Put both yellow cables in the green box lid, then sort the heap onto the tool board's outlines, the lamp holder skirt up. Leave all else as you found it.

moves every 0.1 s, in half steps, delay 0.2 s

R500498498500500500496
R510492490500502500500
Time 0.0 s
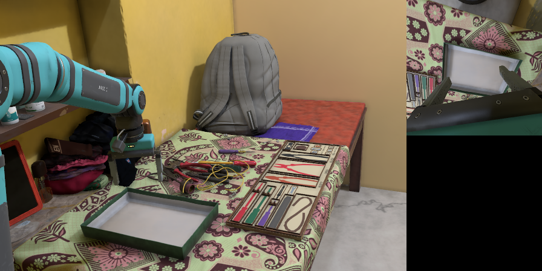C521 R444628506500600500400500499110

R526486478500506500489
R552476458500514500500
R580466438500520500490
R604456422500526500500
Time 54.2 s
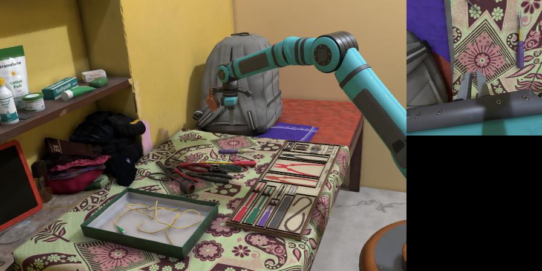C521 R522658691500600500485500401013

R648498402500440500500
R648496400500440500500
R648498400500440500500
R647498401500440500500
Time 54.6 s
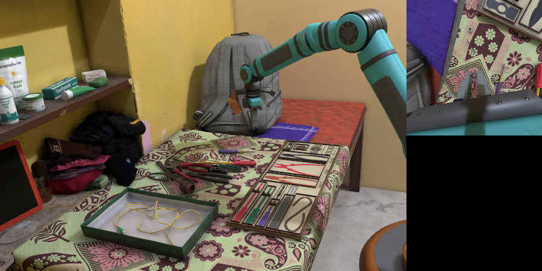C521 R549658674500600500521500402013

R648498402498440499500
R649496401499440497500
R650496401499440497500
R647496401501440498500
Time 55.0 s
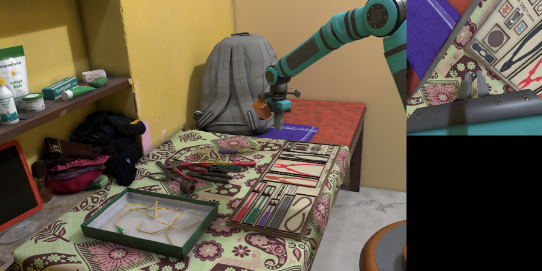C521 R569658660499600500549501413013

R646498402498440499500
R642504405499442499500
R633516411499446499500
R604538431500458500500
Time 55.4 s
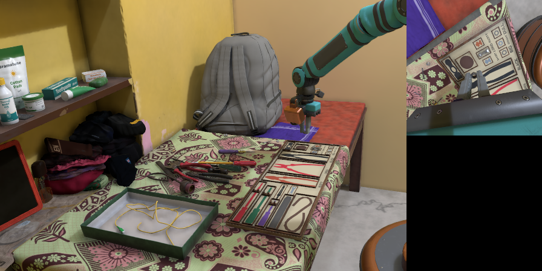C521 R593658644499600500576501435013

R571558452499472498500
R537568476499484498500
R518566491
R507550496
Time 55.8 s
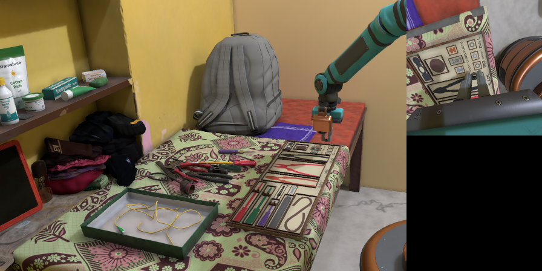C521 R609664633499600500589501454013

R504536498
R502524499
R502520499
R502514499
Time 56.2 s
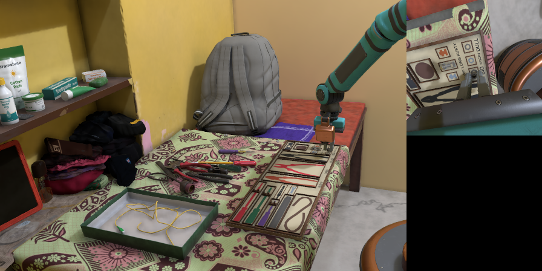C521 R611673632500600500590500456013

hold
hold
hold
R500496500500500500507
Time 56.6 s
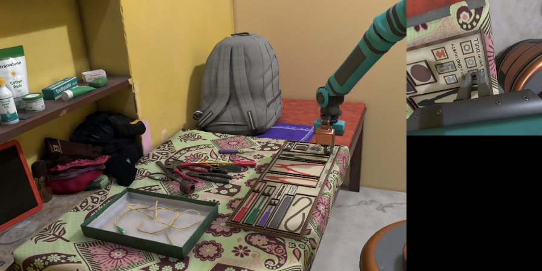C521 R611676632500600500590500456013

hold
hold
hold
R502494499
R502478499
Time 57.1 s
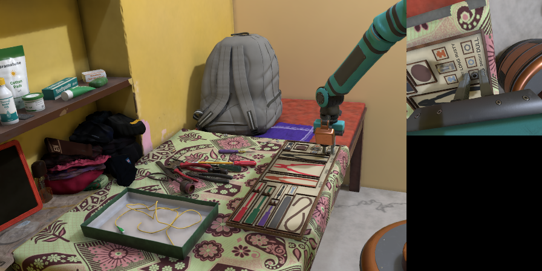C521 R611675632500600500590500456020

R499454498501502502500
R487422497501506502500
R466402494498514501503
R425412489496530502500
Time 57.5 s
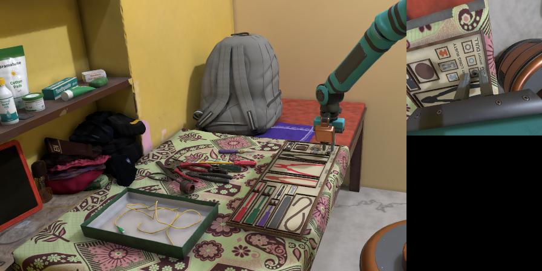C521 R610670632500600500589500455020

R383436485495544503503
R354468481496554505500
R341486480495560506500
R336496477495562507500
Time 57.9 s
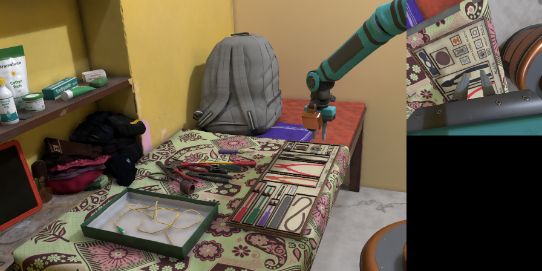C521 R594658630499600498578500438026

R335498477496564507505
R334498477496562507500
R332498479496562509503
R333500479497562510500
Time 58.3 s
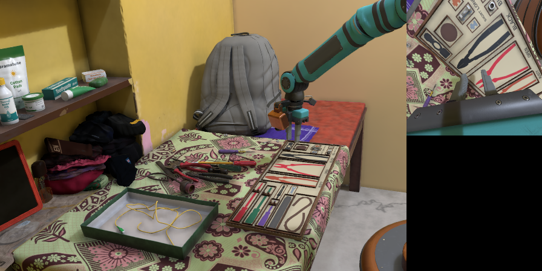C521 R571657628496600497555500417031

R336502480497562510500
R349512480499556508500
R371524484500548508500
R411538488501532506500
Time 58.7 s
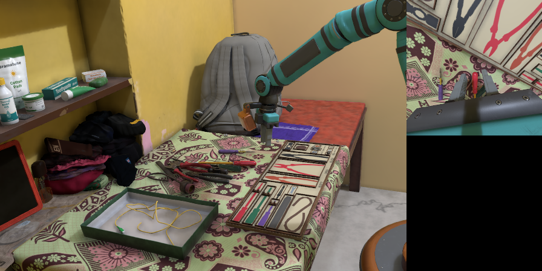C521 R541658624490599498519500402034

R448544493499518504500
R478534496
R494518500
hold
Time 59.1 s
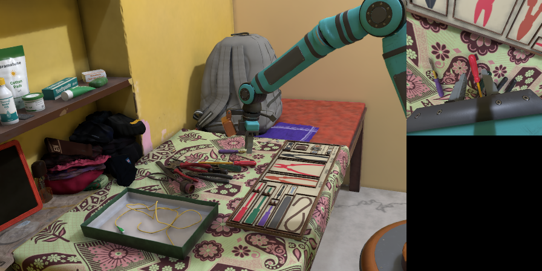C521 R529664623488599499505500400034

hold
hold
R500510500500500502496
R498524500500500502494
R496540500
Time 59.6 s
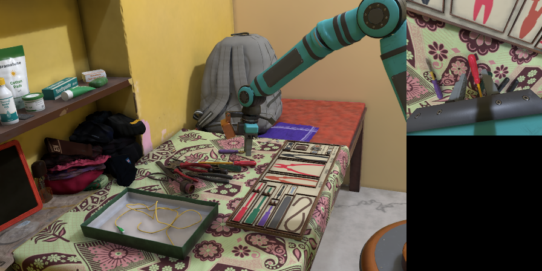C521 R529665623488599499505500400034

R494548500
R496546498
R496538498
R498522498502500502500
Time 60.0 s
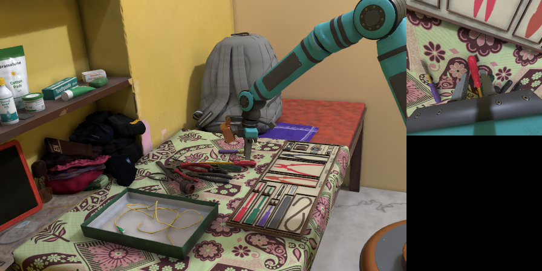C521 R528671623487599499505500400028

hold
hold
hold
hold
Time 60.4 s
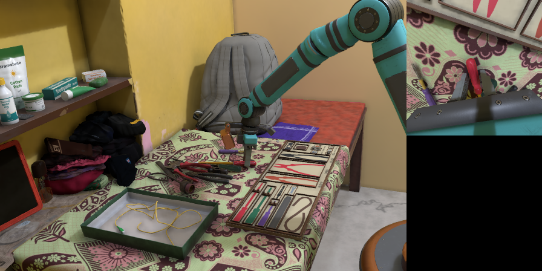C521 R528676623487599500505500400028

R502498500500500500494
hold
hold
R502496498500500500494
hold
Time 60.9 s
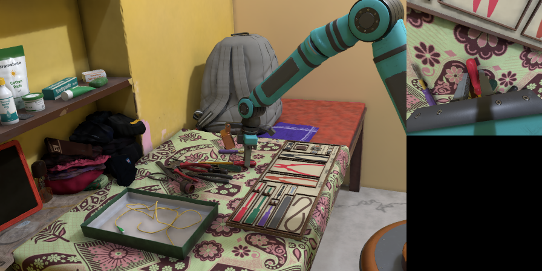C521 R528676623486599500505501400022

R502496498500500500494
hold
R500496500500500500494
hold
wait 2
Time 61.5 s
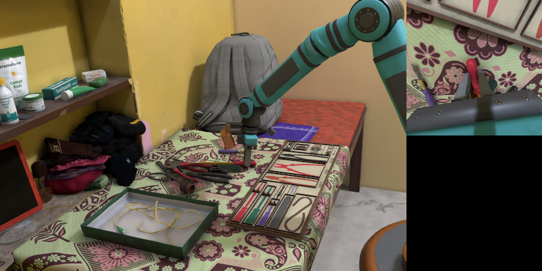C521 R528676623487599500505500400019

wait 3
R502480500
R502462500500498500500
R502440500
R502430498
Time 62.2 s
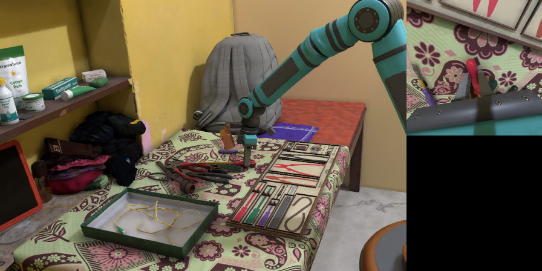C521 R527675623487599500505500400019

R502434498
R502446498
R502464500
hold
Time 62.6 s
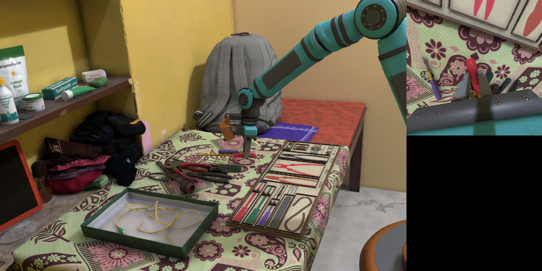C521 R528666623487599500506500400019

hold
hold
R499480490500506500500
R497464476500516500500
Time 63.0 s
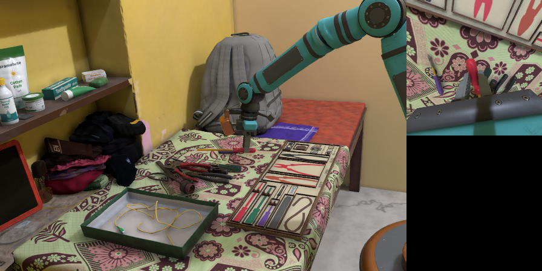C521 R528662623487599499506500400019

R493462446500536500500
R490474416500554498500
R486488390498570496500
R481494377498580496500
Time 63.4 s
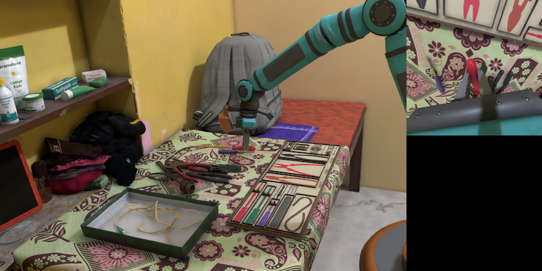C521 R527658618487599501494500400019

R481496371497584496500
R482496369497586497500
R484496368496586495500
R484496366495586496500
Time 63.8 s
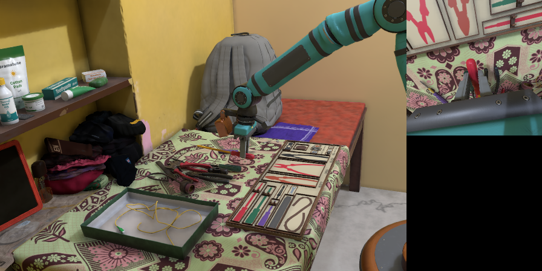C521 R524658599491599505452500413019

R482496368495586497500
R481496366494588497500
R482496367494588498500
R481498366494588499500
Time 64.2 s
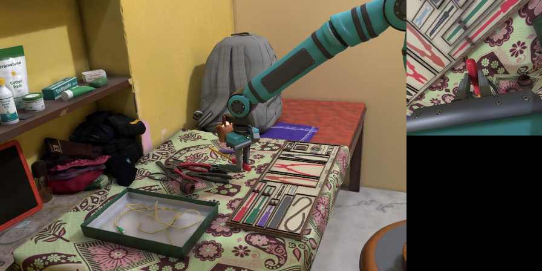C521 R521657577496600506416500446019

R481496365494586500500
R482498365494586500500
R480500368494586501500
R480506374494582500500
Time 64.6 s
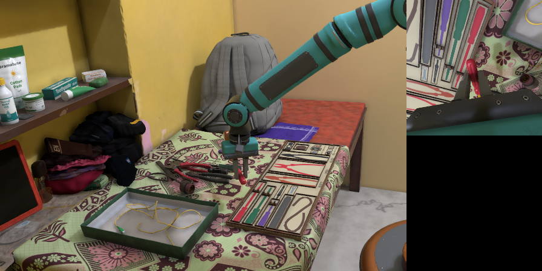C521 R517657552499600504400500498019

R483528395494568501500
R488550421496550501500
R495564453496530501500
R499564477
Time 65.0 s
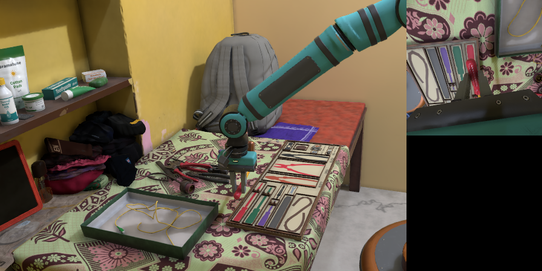C521 R514660535500600501406500535019

R501550493
R501536497500502500500
R502526499
R502520499
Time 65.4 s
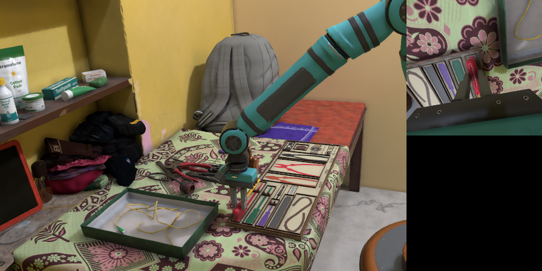C521 R513670531500600500410500544019

hold
hold
hold
R502498499
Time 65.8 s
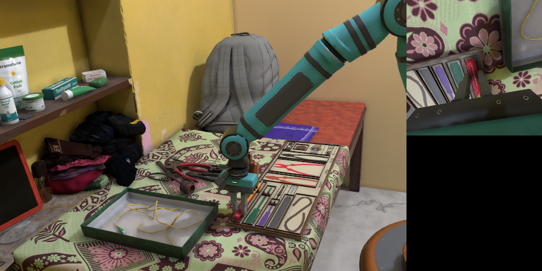C521 R513674531500600500410500544019

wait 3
R500496500500500500510
R500496500500500500507
hold
R502498499
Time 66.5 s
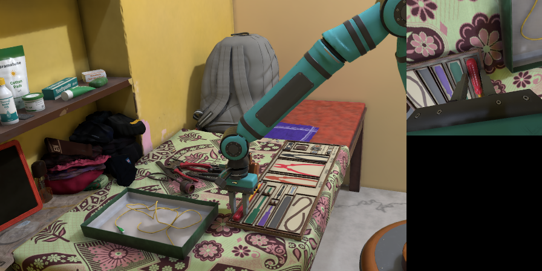C521 R513674531500600500410500544029

R502494499
R502478499
R501454502
R494424514500492500500
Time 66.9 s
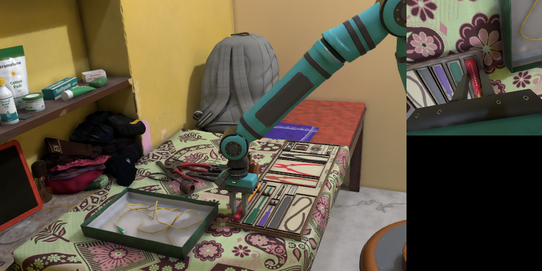C521 R513674531500600500410500544026

R485406532499480498500
R468418567498458496500
R451444596495440494500
R439474620495428491500
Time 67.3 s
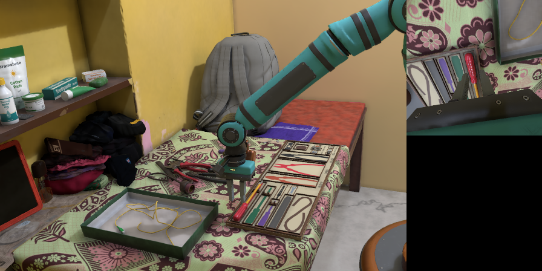C521 R512662534501600500408501539026

R435490630495422491500
R435496633497420492500
R437498634498420492500
R436498632499420490500
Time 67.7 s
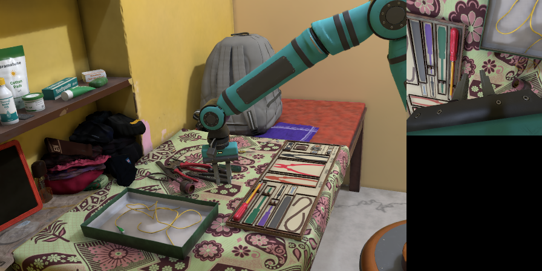C521 R501657556507600498400506494026

R436498633500420490500
R435498635501420490500
R436498634502420490500
R436498636505420491500
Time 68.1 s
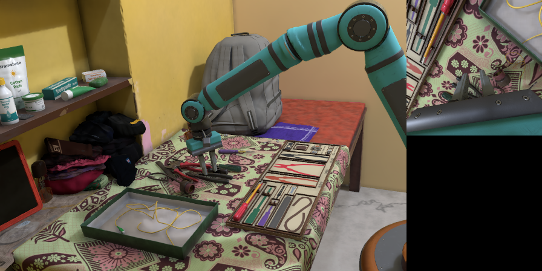C521 R491658575512599500411511456026

R433498635506420492500
R434496635507420493500
R433498634506420492500
R439502625507426493500
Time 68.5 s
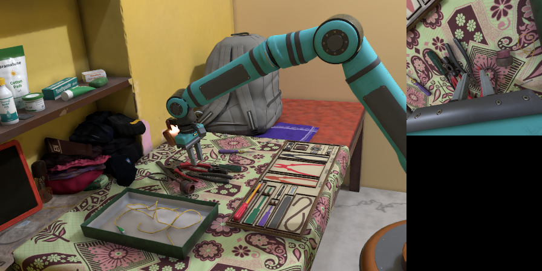C521 R480658598515598508440516421026

R448510612506436495500
R466522579506454498500
R484532548504474499500
R496526521
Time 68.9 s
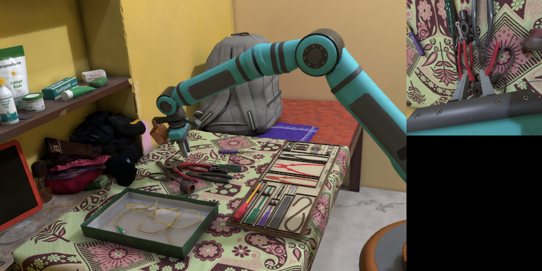C521 R470659618514598517477520405026

hold
hold
R502498500
hold
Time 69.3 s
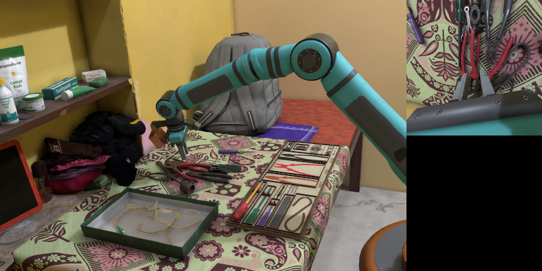C521 R469663622513597519485521404026

hold
R504510501500500502496
R505522505500500502494
R508538509
R508544511
R508544509
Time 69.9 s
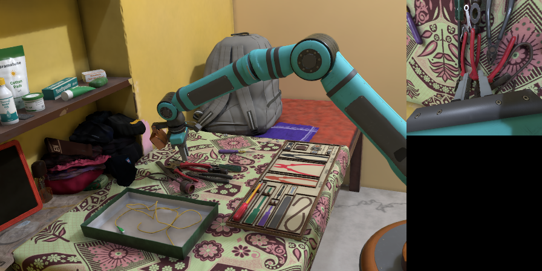C521 R469666623512597520484521404020

R507536507
R505522503
R504508501
hold
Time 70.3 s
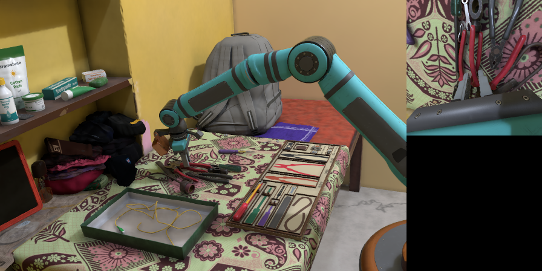C521 R470673625512597519484521404020

hold
R502496500500498500480
hold
hold
hold
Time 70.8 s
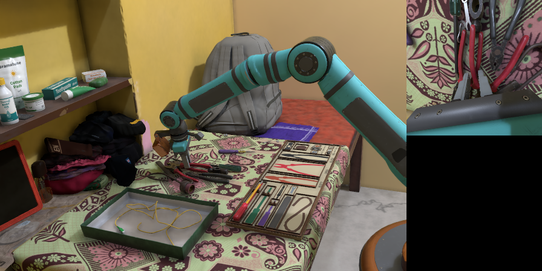C521 R470674625512597520485521403011

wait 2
R497488494480502513500
R495478491461502524500
R494458489459502525500
R494438489
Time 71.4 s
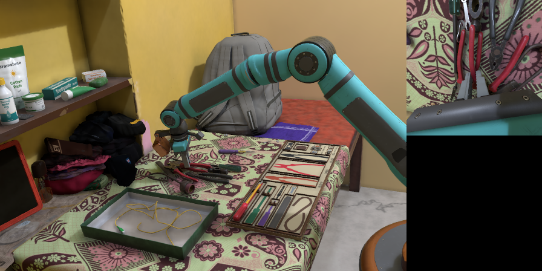C521 R470674624510598515484516403011

R494424489
R496424490
R499442496
hold
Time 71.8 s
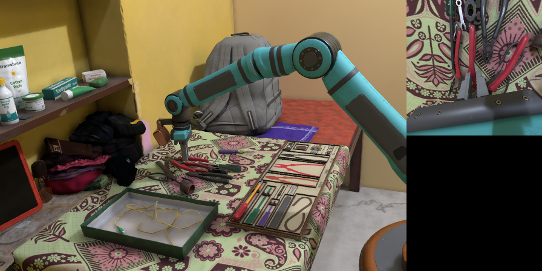C521 R469665623501600500483501401011

hold
hold
hold
R524494496500498502500
R552492493
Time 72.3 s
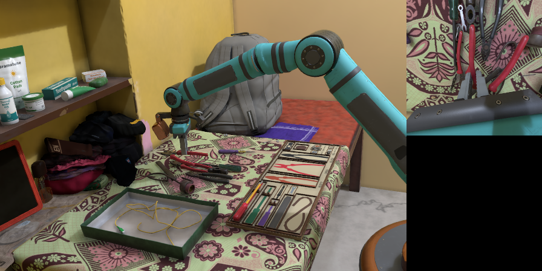C521 R468660623501600500483500401011

R594492490
R626490487498496500500
R652490485498494500500
R667490483
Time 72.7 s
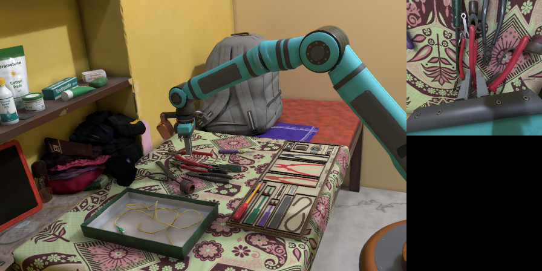C521 R475660622500600500484501401011

R673490482500494500500
R675492481
R677492480500494500500
R677492482
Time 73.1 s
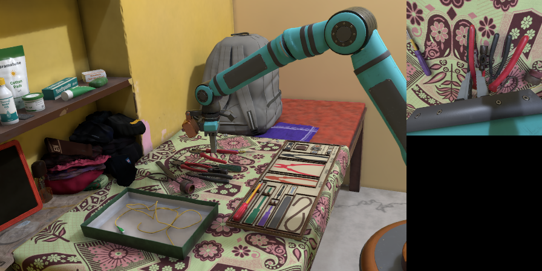C521 R504659619500600500487500401011

R677490481500494500500
R677490483500494500500
R677492482498494500500
R677492482498494500500
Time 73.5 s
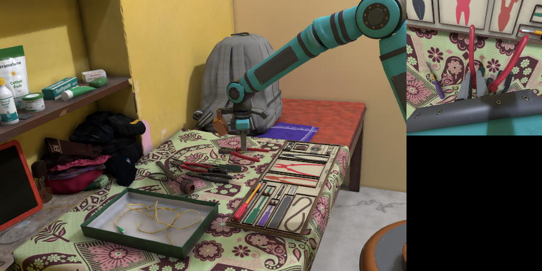C521 R529658617500600500490500401011

R673496481
R665504483500496500500
R631528487500496500500
R592552492
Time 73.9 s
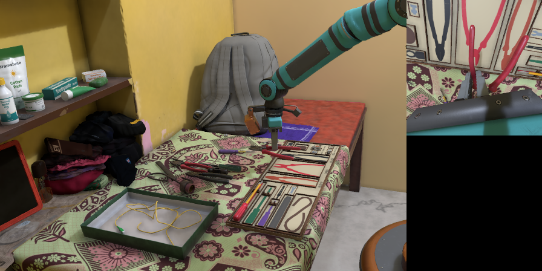C521 R558658614499600500493500400011

R550566495500498498500
R524564499
R510548497
R504534500
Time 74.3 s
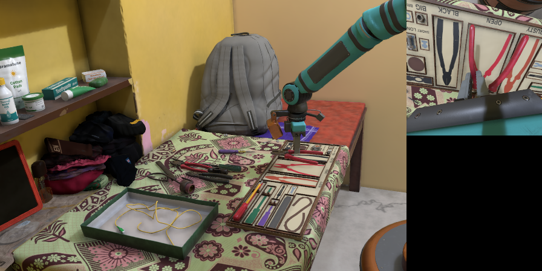C521 R575665612499600500495500400011

R502524498
R500518500
R500512498
hold
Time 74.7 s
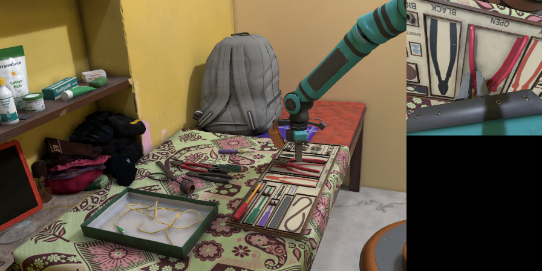C521 R577673612500600500495500400011

hold
R502496500
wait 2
R502498500500500500510
R502498498500500500507
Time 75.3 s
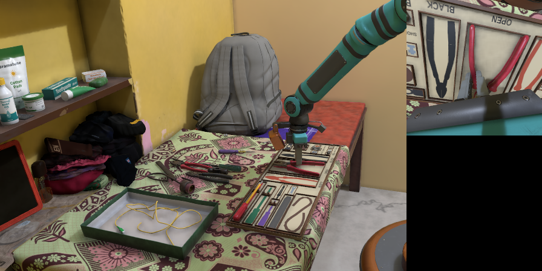C521 R577675612500600500495500400011

hold
hold
R500484500
R500462500
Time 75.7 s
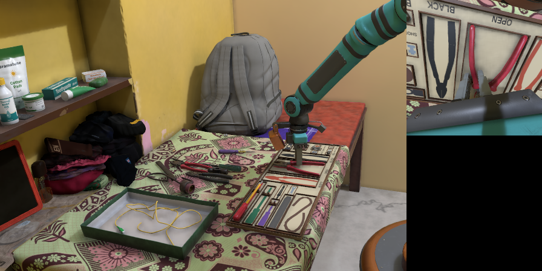C521 R577675612500600500495500400018

R488430501500502500500
R468404500500508500500
R428404502500516500507
R384430503500524500500
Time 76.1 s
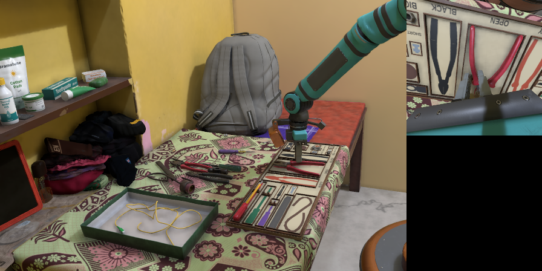C521 R575668612500600500494500400018

R350464505500530500507
R331486505500534500500
R326494505500536502505
R325496504500536502500
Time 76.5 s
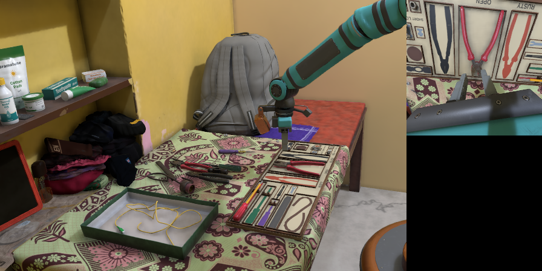C521 R557658613500600500481500402031

R333506504501536502504
R348522506501532502500
R384540504501524502500
R428552501501514502500
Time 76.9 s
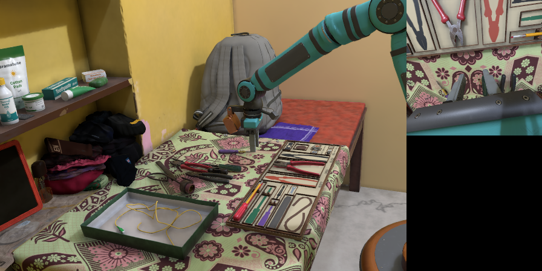C521 R532657614500600500464500407040

R467546500
hold
hold
R502502499
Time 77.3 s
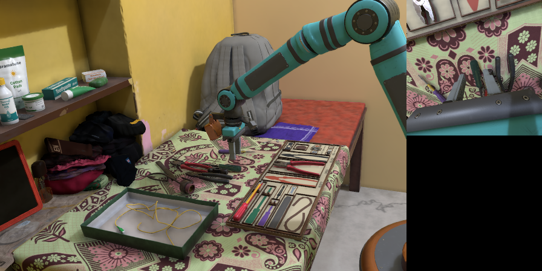C521 R516665614500600500454500411040

hold
hold
hold
hold
